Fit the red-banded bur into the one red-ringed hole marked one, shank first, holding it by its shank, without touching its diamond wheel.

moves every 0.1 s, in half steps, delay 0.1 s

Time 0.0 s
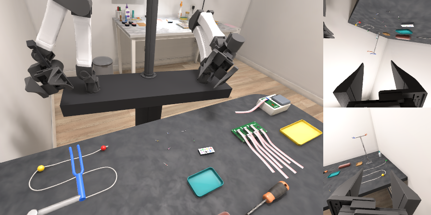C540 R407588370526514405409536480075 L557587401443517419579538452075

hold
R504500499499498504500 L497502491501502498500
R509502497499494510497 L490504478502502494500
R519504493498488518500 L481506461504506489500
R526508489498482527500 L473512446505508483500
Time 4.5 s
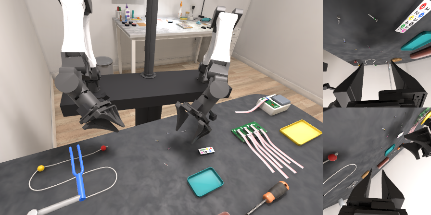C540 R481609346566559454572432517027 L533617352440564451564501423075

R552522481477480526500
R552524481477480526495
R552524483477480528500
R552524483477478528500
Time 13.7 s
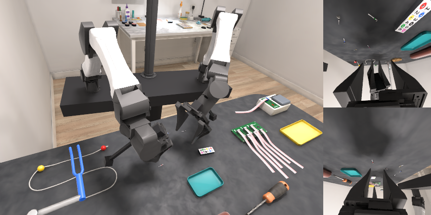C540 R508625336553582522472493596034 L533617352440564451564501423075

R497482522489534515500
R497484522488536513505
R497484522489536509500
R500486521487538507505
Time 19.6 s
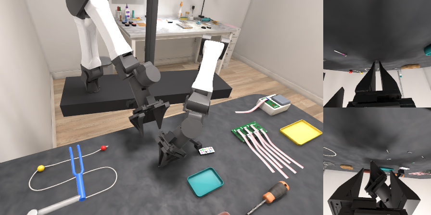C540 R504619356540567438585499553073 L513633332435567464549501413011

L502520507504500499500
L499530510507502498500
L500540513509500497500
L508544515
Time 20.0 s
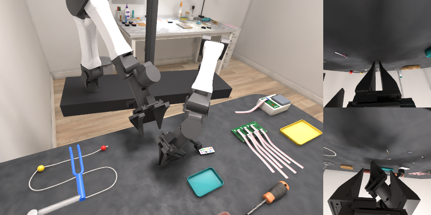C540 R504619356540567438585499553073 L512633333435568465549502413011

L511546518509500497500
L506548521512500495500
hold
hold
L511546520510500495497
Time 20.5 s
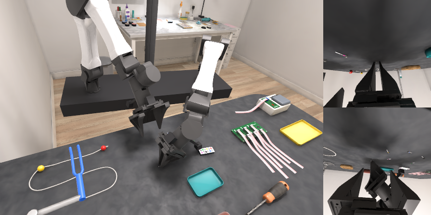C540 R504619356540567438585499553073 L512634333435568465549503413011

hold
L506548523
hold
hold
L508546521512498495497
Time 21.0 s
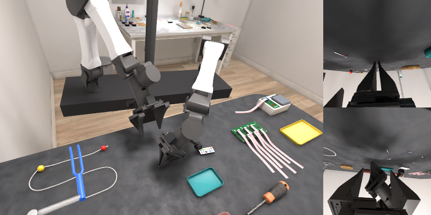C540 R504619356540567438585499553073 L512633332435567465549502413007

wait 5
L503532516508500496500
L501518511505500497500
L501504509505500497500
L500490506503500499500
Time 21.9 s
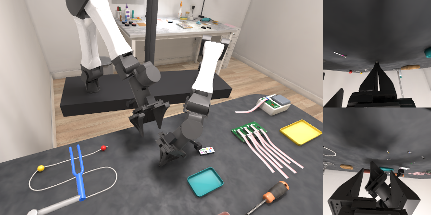C540 R504619356540567438585499553073 L512633332435567465549502413001

L497478501
L496468499498500499500
L495466494
hold
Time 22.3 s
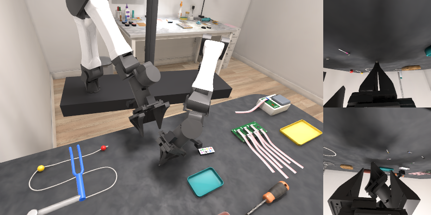C540 R504619356540567438585499553073 L512631333435568466549503413001

hold
hold
hold
L501480496503494503500
L507478498509488505500
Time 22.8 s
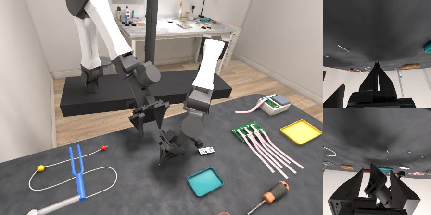C540 R504619356540567438585499553073 L512631333435568466550503413001

L512476502517480507500
L524478503522474509500
L529480503527470508500
L529480503527470508500
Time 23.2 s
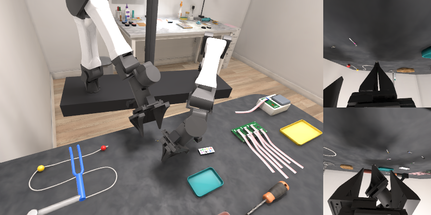C540 R504619356540567438585499553073 L516628334438571467563520425001

L527478502526470510500
L526482504526470510500
L526480504526470510500
L525480506526470510500
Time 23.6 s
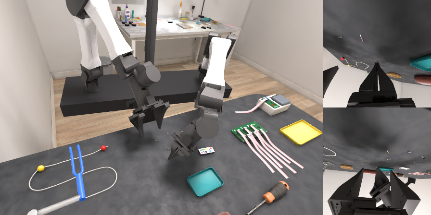C540 R504619356540567438585499553073 L521626335440573468574536444001

L527480506526470510500
L527484506526470510500
L528482504526470512500
L526480504526470512500
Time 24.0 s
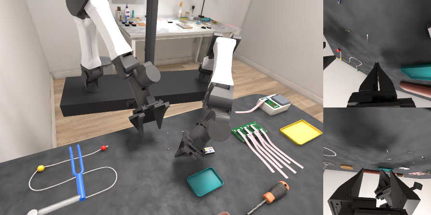C540 R504619356540567438585499553073 L527625337442575470581550468001

L525482506526470512500
L525484506526468510500
L525486506526468510500
L525488508526468510500
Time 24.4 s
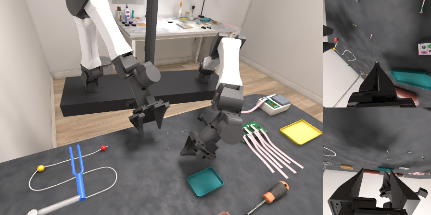C540 R504619356540567438585499553073 L532623338443577472581558496001

L525488506524470510500
L527488508526470510500
L526488510526468510500
L524488510524468510500
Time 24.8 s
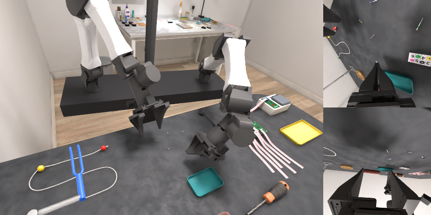C540 R504619356540567438585499553073 L537623340444579474575561524001

L524490512524468510500
L524492512526468510500
L526492512526468510500
L524492510526468510500
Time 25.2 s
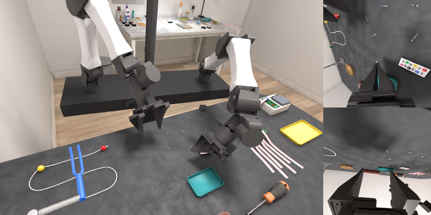C540 R504619356540567438585499553073 L542622342445580476564559550001

L526492510526468510500
L526494510526468510500
L526494512524468510500
L524494512524468510500
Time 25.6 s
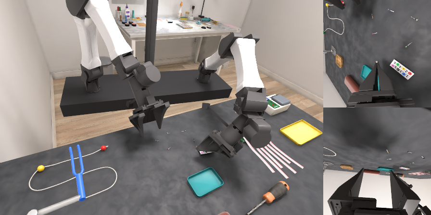C540 R504619356540567438585499553073 L547623344445581478547551572001

L524494512526468510500
L524494510524468510500
L526496512524466510500
L526496512524466510500
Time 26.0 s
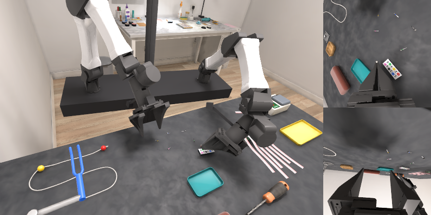C540 R504619356540567438585499553073 L552623346445581480526539588001

L526498510524468510500
L524498510524468510500
L523498513524468510500
L523498513524468510500
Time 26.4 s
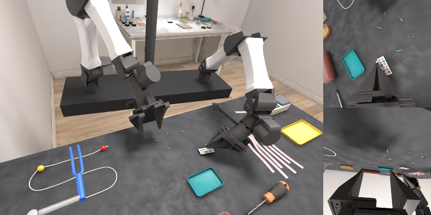C540 R504619356540567438585499553073 L557624348445581482504524597001

L523498513524468510500
L519496512522472509500
L516496509519476508500
L513496506513480504500
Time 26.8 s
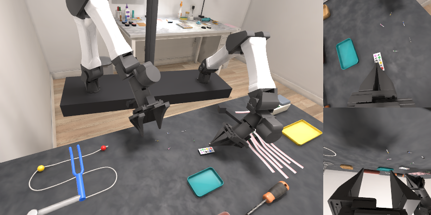C540 R504619356540567438585499553073 L561624350444581484484508598001

L509496505510486503500
L506496502506492502500
L504494499
hold
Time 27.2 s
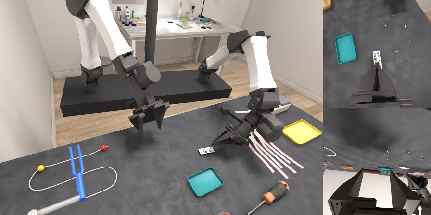C540 R504619356540567438585499553073 L562625351444581485478503597001

L503494499499498502500
hold
hold
L502494501
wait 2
L504496501
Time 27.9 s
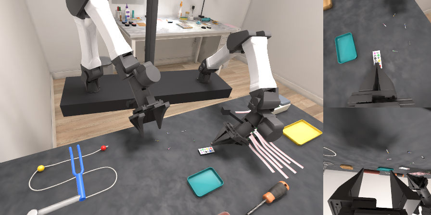C540 R504619356540567438585499553073 L562625351443581484477503597001

L505496504500500500500
L506496506
L505496506
L505496504501500498500
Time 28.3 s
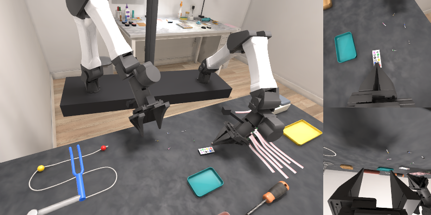C540 R504619356540567438585499553073 L563625352444581485477503597001

L503496503
L504502501501500498500
L504508501501500498500
L504512501
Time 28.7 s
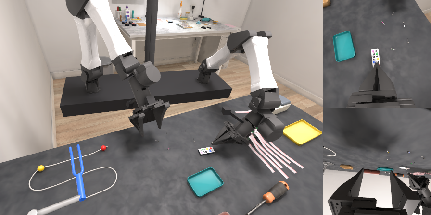C540 R504619356540567438585499553073 L563626352444582486477502597001

L504514501503500497500
L503516503
L506516502
hold
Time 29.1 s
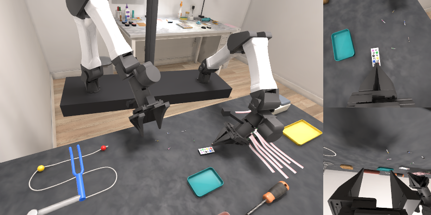C540 R504619356540567438585499553073 L563627352445582486477501597001

hold
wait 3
L504508499503498499500
L506512500503498497500
L504512499503498497500
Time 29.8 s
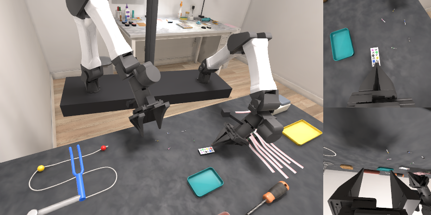C540 R504619356540567438585499553073 L564628353446583487477500597001

L504512499505496497500
L506510500
L506510500
L503512503504498499500
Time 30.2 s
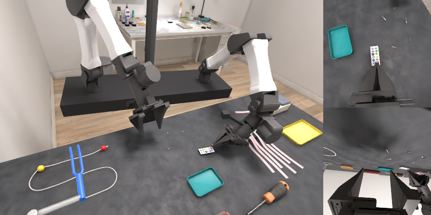C540 R504619356540567438585499553073 L564629353446584488475499597001

L501516504
L503520505504498499500
L502520507506500500500
L500516506
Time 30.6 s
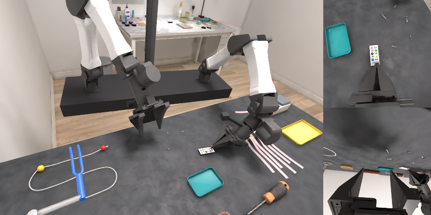C540 R504619356540567438585499553073 L564631353446584489475497597001

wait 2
L500518506
L500522508506500500500
L500524508
L503526509
hold
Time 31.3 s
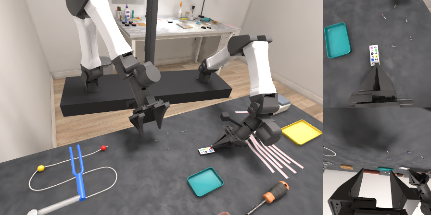C540 R504619356540567438585499553073 L564631353446583489475496597001

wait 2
L500520506504500499500
L499512504502500501500
L501508503
L499506502500500500540
L501504503500500500540
L501502503500500500540
L508494500501500498529
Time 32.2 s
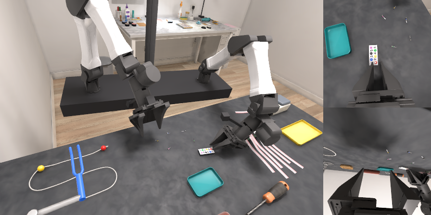C540 R504619356540567438585499553073 L564631353445583489475496597031

L518480503501500498526
L534462506
L544444505
L553430506
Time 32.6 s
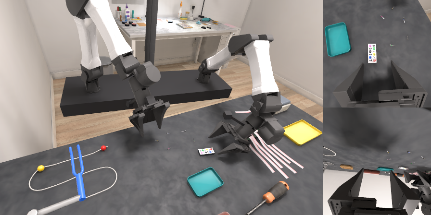C540 R505619356540567438585499553073 L567628354445583491475494597075

L554426508
L548434509
L536448507
L520468504
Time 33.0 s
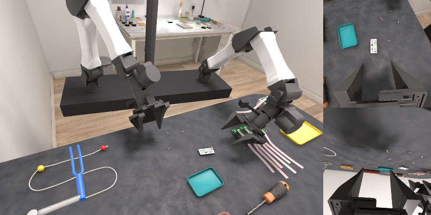C540 R504619356540567438585499553073 L577615356445583490475495597075

L510484501
hold
hold
hold
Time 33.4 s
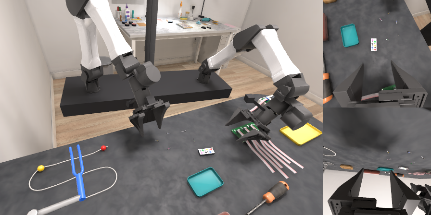C540 R505619356540567438585499553073 L578613357445583490475495597075

hold
hold
hold
hold
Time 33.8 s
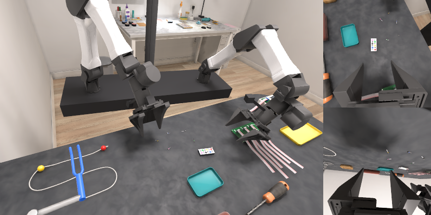C540 R505619356540567438585499553073 L578613357445583490475495597075

hold
hold
hold
hold
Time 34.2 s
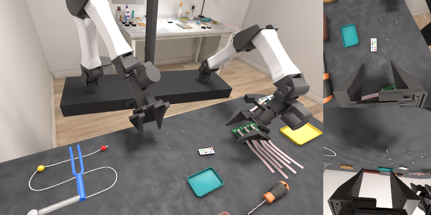C540 R505619356540567438585499553073 L578613357445583490475495597075

done
